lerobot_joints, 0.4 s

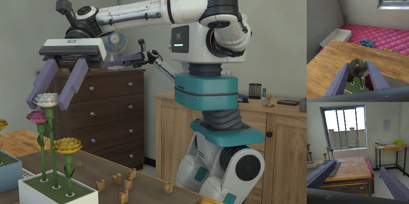R joints -28 22 65 133 -66 70 -33, 349 -361 1073, 84 53 -7, 51 -83 -23, 128. L joints 113 57 -117 91 -130 89 97, 580 543 1041, 35 71 -61, 89 -45 -1, 51. Torso joints 341. Camera 529 1155 1139, -24 -96 -17, -97 24 0
{"right_j1.pos": -28.4, "right_j2.pos": 21.7, "right_j3.pos": 65.1, "right_j4.pos": 133.1, "right_j5.pos": -66.2, "right_j6.pos": 69.8, "right_j7.pos": -32.8, "right_grip.pos": 100, "left_j1.pos": 113.5, "left_j2.pos": 57.0, "left_j3.pos": -116.8, "left_j4.pos": 90.7, "left_j5.pos": -129.7, "left_j6.pos": 89.1, "left_j7.pos": 96.9, "left_grip.pos": 40, "t1.pos": 340.9}

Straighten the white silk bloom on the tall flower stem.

{"right_j1.pos": -28.4, "right_j2.pos": 21.7, "right_j3.pos": 65.0, "right_j4.pos": 133.1, "right_j5.pos": -66.2, "right_j6.pos": 69.8, "right_j7.pos": -32.7, "right_grip.pos": 100, "left_j1.pos": 113.4, "left_j2.pos": 58.0, "left_j3.pos": -117.2, "left_j4.pos": 93.8, "left_j5.pos": -132.0, "left_j6.pos": 89.8, "left_j7.pos": 99.7, "left_grip.pos": 34, "t1.pos": 340.9}
